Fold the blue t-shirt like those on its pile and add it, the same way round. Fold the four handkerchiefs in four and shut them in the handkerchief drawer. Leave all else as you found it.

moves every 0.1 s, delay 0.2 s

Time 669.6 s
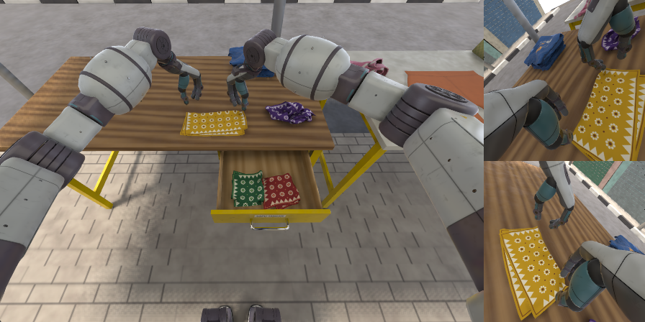C556 R502628414509598485439518577034t522531653i530585655m506585655e599568327 L449630423491598485444482419033t521469654i530415655m506415655e392588310 E500556

R493502488502485503500 L508502496502514497500
R490503488501484503500 L510503497501514497500
R490503488501484503500 L510503497501515497500e502500502
R490502488501484503500 L510503496501515497500e503499503
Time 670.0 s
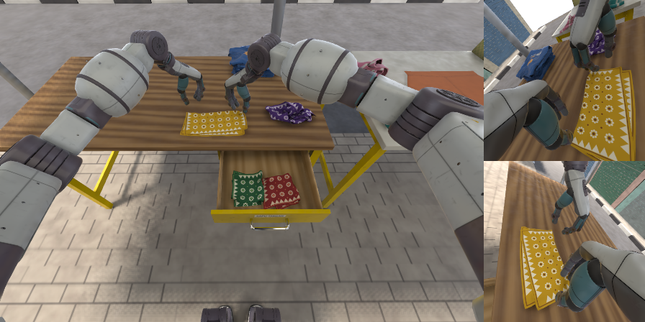C556 R501628409509599492423512563036t522530653i530586655m506586655e603570325 L451630422491599491429488431035t521470654i530414655m506414655e391589308 E500556

R490502488501485504500 L509503496501514497500
R490502488500485504500 L510501497502514497500
R491504488500484503500 L510503496502515497500
R490503489501484503500e496504500 L510503496501515497500
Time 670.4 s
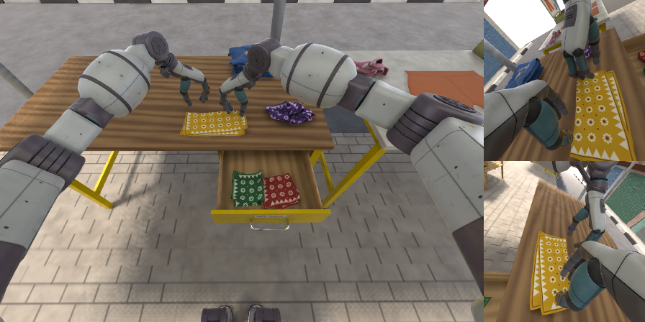C556 R497628404506600496410507543036t522530653i530586655m506586655e604572324 L456631420494600495415492448037t521470654i530414655m506413655e393589309 E500556

R490502489501484503500 L509503497501514497500
R490502488501484503500 L509502497501514497500
R489503488501485503500 L511503496501514498500
R483508491501487502500 L516507497500513499500
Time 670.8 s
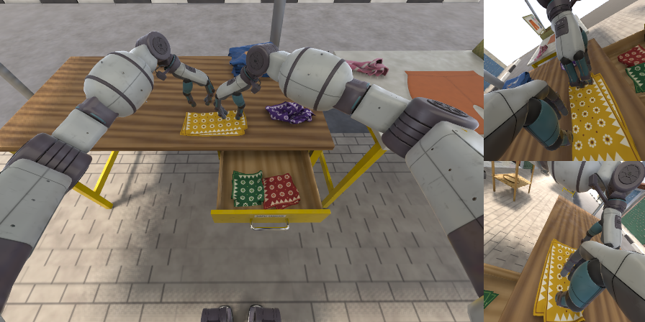C556 R493630399503600499402503521036t522530653i530586655m506586655e602575324 L460632419498600499406498467037t521470654i530414655m506413655e396590311 E500556

R475513494501489501500 L521512497498511499500
R470516496502490500500 L524516497497510499500
R471515497502491500500e474505507 L523516498497509500500
R478514499 L518514497
